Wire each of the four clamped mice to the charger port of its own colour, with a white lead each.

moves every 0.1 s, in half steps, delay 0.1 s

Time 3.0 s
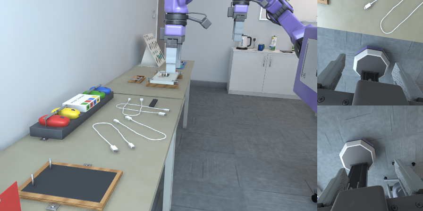C518 R576523536500600500520500598094e638491589 L510542462500600500520500598094e579468419

hold
B503500499
B512500497
B524500495
B537500492
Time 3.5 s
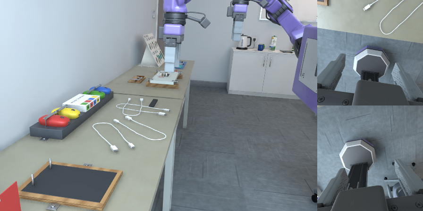C518 R574522537499600500521500598094e634491590 L506541464499600500521500598094e574468420

B547500489
B556499487
B562499485
B567499485
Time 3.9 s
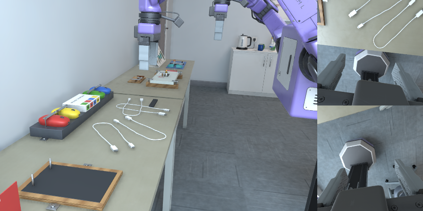C518 R554523545500600500525500597094e617491595 L484542474500600500525500597094e551468428

B568499486
B568499485
B565499486
B560499487
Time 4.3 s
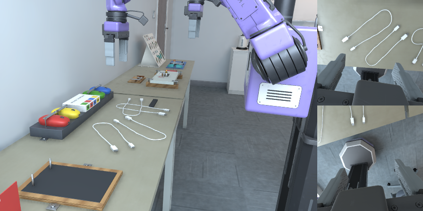C518 R530523556500600500529500596094e596491603 L457542488500600500529500596094e523468438

B552499489
B543500491
B532500494
B520500495
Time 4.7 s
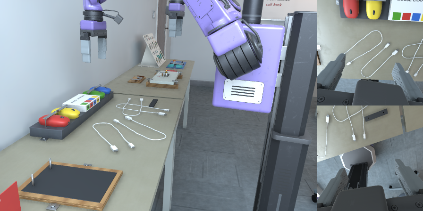C518 R514523563500600500531500595094e581491608 L440543497500600500531500595094e504468446

hold
hold
hold
hold
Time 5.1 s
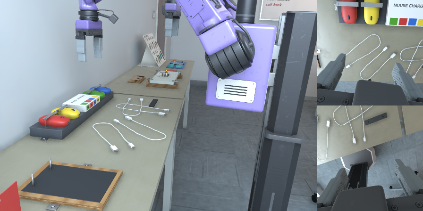C518 R514523564500600500532500595094e580491609 L439542498500600500532500595094e502468447

hold
hold
hold
hold
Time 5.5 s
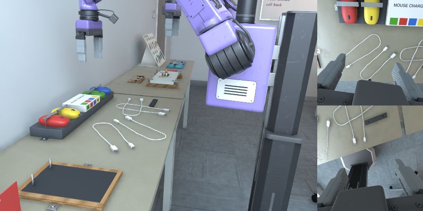C518 R513523564500600500532500595094e580491609 L438542498500600500532500595094e502468447

L506498494500492500500
L507500485500480500491
L516502473500460500500
L525504458500440500491
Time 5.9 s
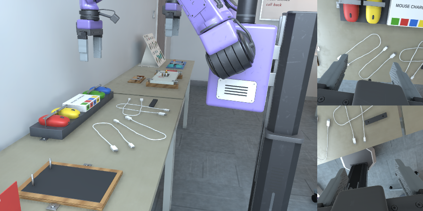C518 R513523564500600500532500595094e580491609 L439542496500600500522500598085e504466446

L536508441500418500500
L543520431500400500491
L546538424500390500500
L546556420500388500490
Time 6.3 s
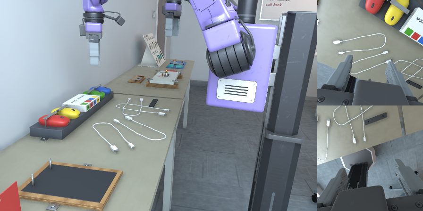C518 R513523564500600500532500595094e580491609 L446545486500600500468500595067e514461446

L546572420500386498500
L546584420500386498490
L548590420498386498500e523498516
L548590420498386500491e513500513
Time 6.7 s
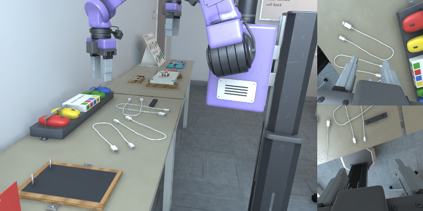C518 R513523564500600500532500595094e580491609 L454559472500600500415500553047e521459449

L548590420498386500500e503502508
L546590422500388500492e490504507
L545590426500396500500e481510511
L539588435500406500497e471516514
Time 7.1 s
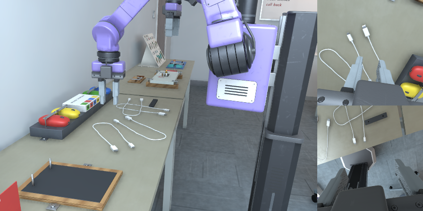C518 R513523564500600500532500595094e580491609 L463575459500600501401500489030e520459450

L532580447498426500500e465520517
L523568462498448500500
L512548479498470500500
L505532492
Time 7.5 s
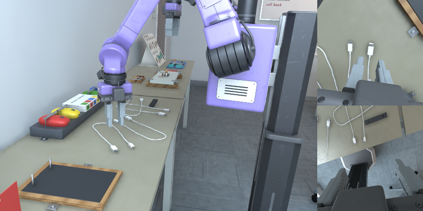C518 R513523564500600500532500595094e580491609 L467587451500600500411500454027e514463452

L502516498
hold
hold
hold
L498506502
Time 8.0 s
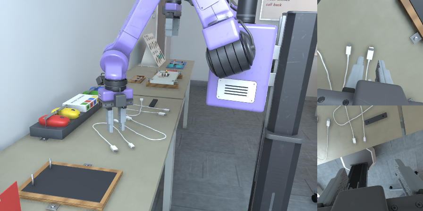C518 R513523564500600500532500595094e580491609 L467589451500600500412500452027e512464453

L494514506502500500500
L491526515
L487538519
L489554517
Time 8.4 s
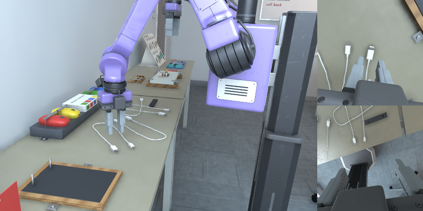C518 R513523564500600500532500595094e580491609 L466593453500600500412501452027e509466453

L491562513
L494562506
L498554502
L500540500500500502500
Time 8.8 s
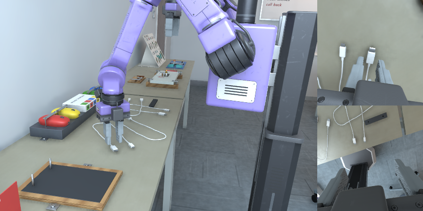C518 R513523564500600500532500595094e580491609 L465604455501600500412501452027e500472454

L500526500
hold
hold
hold
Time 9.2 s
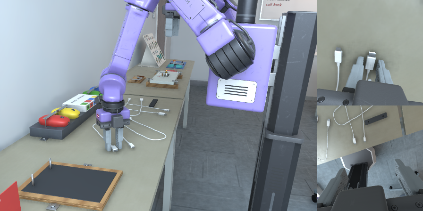C518 R513523564500600500532500595094e580491609 L465607455500600500412500452027e497475454

L500500500500500500473
hold
hold
hold
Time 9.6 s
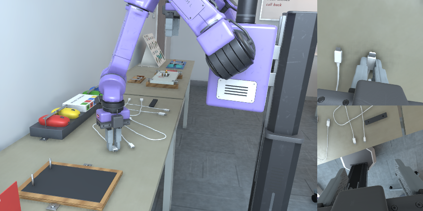C518 R513523564500600500532500595094e580491609 L465607455500600500412500452015e498475454

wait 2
L500492500
L500480500
L500460502500502500500
L498442506500506500500
L496428522500518500500
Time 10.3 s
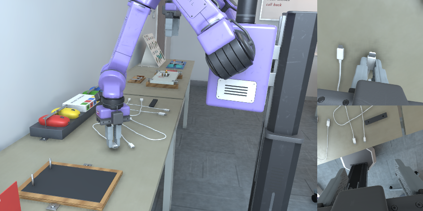C518 R513523564500600500532500595094e580491609 L465601455500600500412500453015e502471455

L489426541500534500500
L479440570498560498500
L471456592498580498500e510496503
L464476613498596498500e484510503
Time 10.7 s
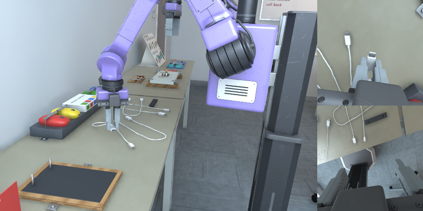C518 R513523564500600500532500595094e580491609 L462590465500600499402500481015e510467457

L461490623500606500500e470522504
L460498627502610500500
L462500629502612500500
L462500631500612502500
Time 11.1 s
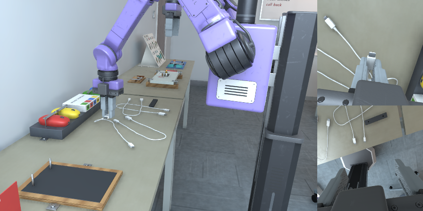C518 R513523564500600500532500595094e580491609 L455589486500600499410501544015e504472459

L462500631500614502500
L460500631500614502500
L460500629502612500500
L461506623502606502500e443580518
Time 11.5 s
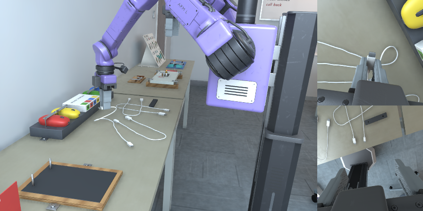C518 R513523564500600500532500595094e580491609 L448589509499600498459501591015e496482464

L464512613502598502500e447588520
L471522592502578502500e460586523
L477530570502560502500
L487532543502536502500
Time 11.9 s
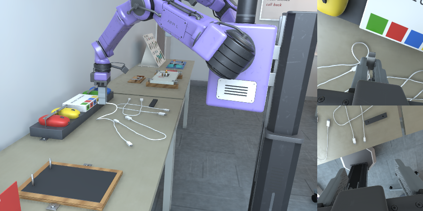C518 R513523564500600500532500595094e580491609 L442592526498600500508500600015e489497468

L492528523502520502500
L491518511
L484510505500502500500
L484504503
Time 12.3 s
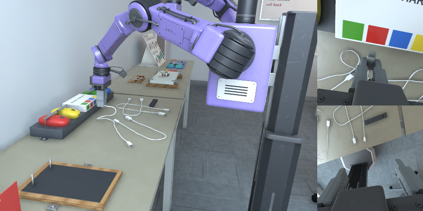C518 R513523564500600500532500595094e580491609 L441596529498600501517500599015e488503470

L486502501
hold
hold
hold
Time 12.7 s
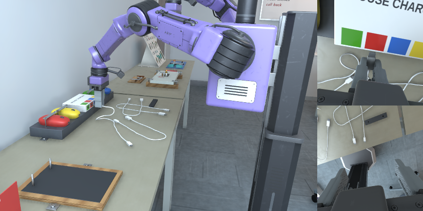C518 R513523564500600500532500595094e580491609 L439596530498600500517500599015e487505470

L494498500
L490498501
L486500503
L488502503
L484500503
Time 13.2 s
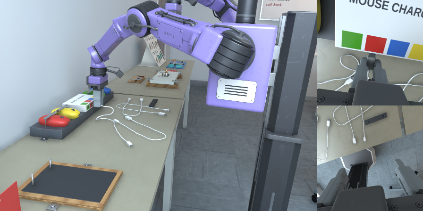C518 R513523564500600500532500595094e580491609 L437596530498600500517500599015e487507470

L480500502
L474500504
L468500504
hold
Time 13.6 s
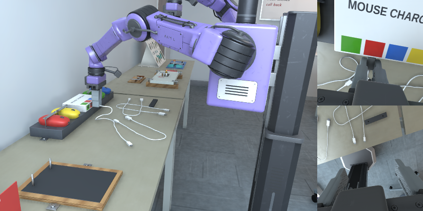C518 R514523564500600500532500595094e580491609 L436596530499600500517500598015e486511471

hold
L488500503
L496500500
L500500500
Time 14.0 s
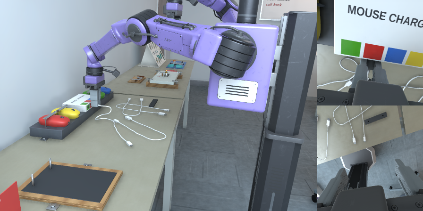C518 R514523564500600500532500595094e580491609 L435596530500600500517500598015e486511471

L502500500
L502500498
hold
hold
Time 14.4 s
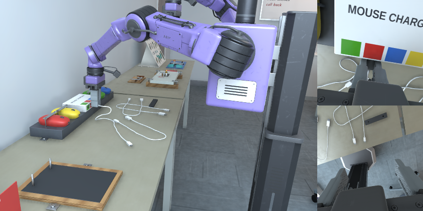C518 R513523564500600500532500595094e580491609 L435596530498600500517500598015e486509471

hold
L502500500500498500510
hold
hold
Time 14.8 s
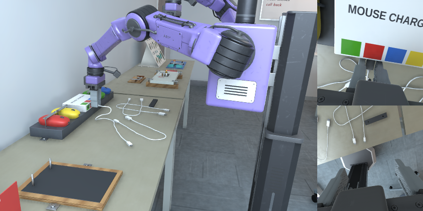C518 R513523564500600500532500595094e580491609 L435596530498600500517500599025e486509471

hold
L502496500
L504492498
L508482497
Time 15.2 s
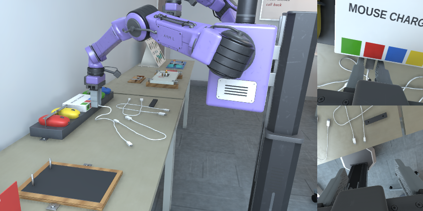C518 R513523564500600500532500595094e580491609 L435596530498600500516500599025e486508471

L514472497500500498500
L519464492500496496500
L525462486500490496500
L530470470500474496500
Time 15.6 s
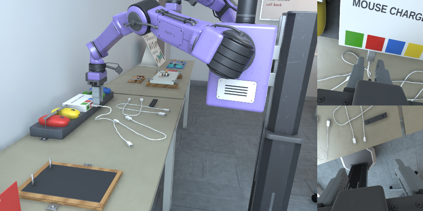C518 R513523564500600500532500595094e580491609 L438590529499600500514500599025e487502469

L536480451500456498500
L545490428500432498500
L553496410500412500500e535410465
L560498393500398500500
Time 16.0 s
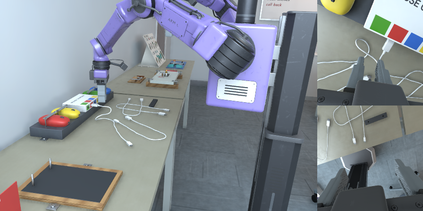C518 R513523564500600500532500595094e580491609 L445588519500600501480499598025e492488464

L566500387500392498500
L565500383500388498500
L565500383498386498500
L565500383498386498500
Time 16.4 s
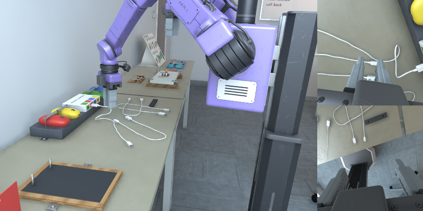C518 R513523564500600500532500595094e580491609 L457588499500600501424499565025e502474460

L565500385498386498500
L565500385498388498500e552452472
L565500385500388500500e548458466
L564500389500392500500e544462469
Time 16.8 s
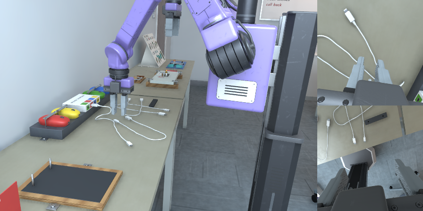C518 R513523564500600500532500595094e580491609 L468588480500600500400500503025e512465455

L558502397500402500500e543472479
L548504416498418498500e533480487
L535508437498438498500
L521510460498460498500
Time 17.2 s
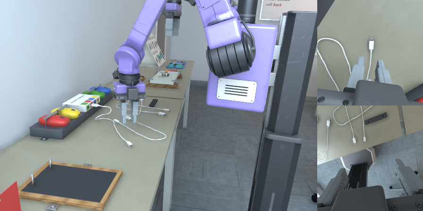C518 R513523564500600500532500595094e580491609 L477588464500600500412500453025e518461452

L510510479
L503508492
hold
L502502500500500500500
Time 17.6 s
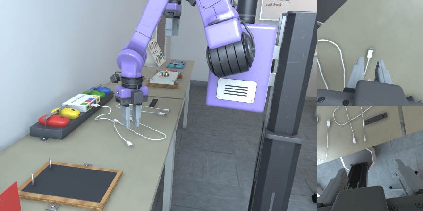C518 R513523564500600500532500595094e580491609 L478590461500600500416500445025e518461452

hold
hold
hold
L496504504
L494512506
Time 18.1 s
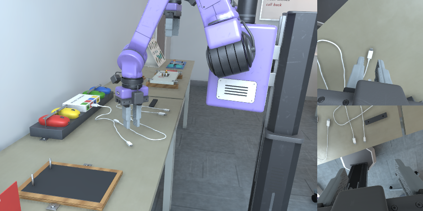C518 R513523564500600500532500595094e580491609 L478590462500600500416500445025e517461452

L489526513500502500500
L487538515500504500500
L487552515
L491562511
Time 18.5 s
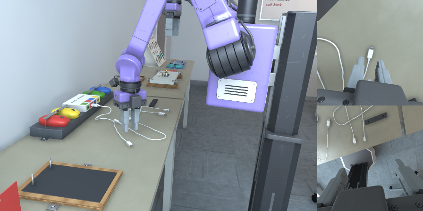C518 R513523564500600500532500595094e580491609 L476596464500600500416500446025e512465455

L494562506
L498554502
L500538500
L500524500
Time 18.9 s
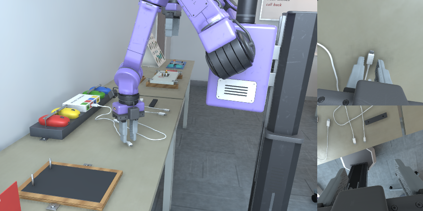C518 R513523564500600500532500595094e580491609 L476606465500600500415500447025e503471458

L500512500
hold
hold
hold
L500500500500500500475
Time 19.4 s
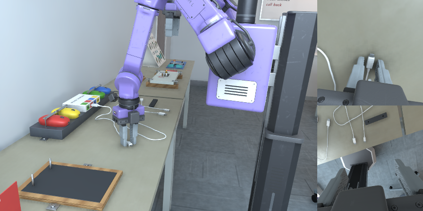C518 R513523564500600500532500595094e580491609 L476607465500600500415500447025e502473458

hold
hold
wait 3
L500492500
L500480500
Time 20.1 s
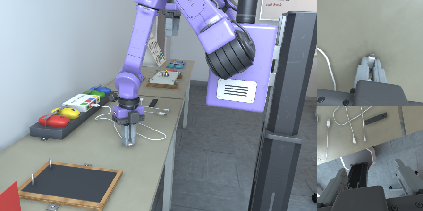C518 R513523564500600500532500595094e580491609 L476607465500600500415500447011e502472458

L498458500500502500500
L496440500500508500500
L488428503500520500500
L477426508500538500500
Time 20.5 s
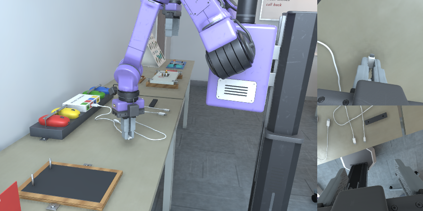C518 R513523564500600500532500595094e580491609 L475598465500600500413500450011e509467456

L459440513500562500500
L443458518500582500500
L433478521498598498500e461508465
L427490522498608500500
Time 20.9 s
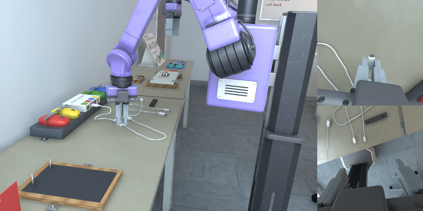C518 R513523564500600500532500595094e580491609 L467589468500600500400500492011e510464451

L426498524498612500500
L423500522500614502500
L424500524500614502500
L424500524500614502500
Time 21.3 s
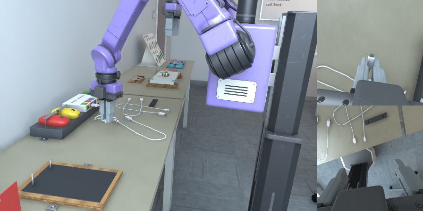C518 R513523564500600500532500595094e580491609 L454589471500600499418500557011e499469444

L424500524500614502500e439542457
L424502524500612502500e439548457
L427506522500608502500e443552458
L433512521500600502500e447556468
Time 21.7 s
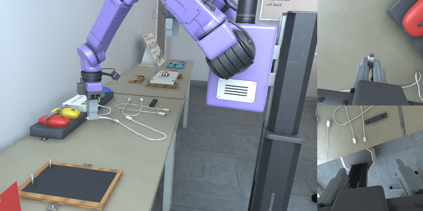C518 R513523564500600500532500595094e580491609 L441590476499600500471500596011e489477437

L445522518500584502500
L457530513500564502500
L473534508500540502500
L484530505500522502500
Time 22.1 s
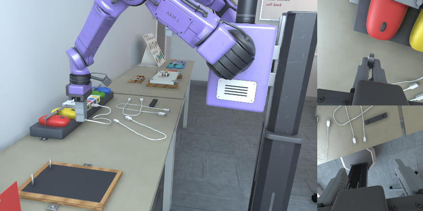C518 R513523564500600500532500595094e580491609 L432594478498600500513500599011e482486434

L488522503
L486512503500502500500
L484504503
L486502503
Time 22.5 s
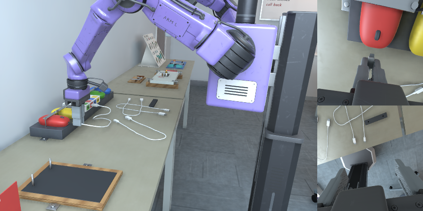C518 R513523564500600500532500595094e580491609 L430597479498600500517500599011e480489435

hold
hold
hold
hold
L496498500
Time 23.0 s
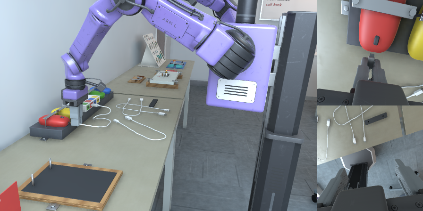C518 R513523564500600500532500595094e580491609 L429597479498600500517500599011e480490435

L492498503
L490500503
L490500503
L486500501
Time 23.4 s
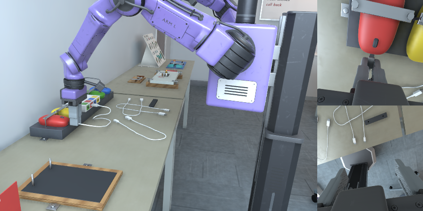C518 R513523564500600500532500595094e580491609 L428597479498600500517500599011e479491436

L482500503
L476500504
L470500504
L472500504502500504500
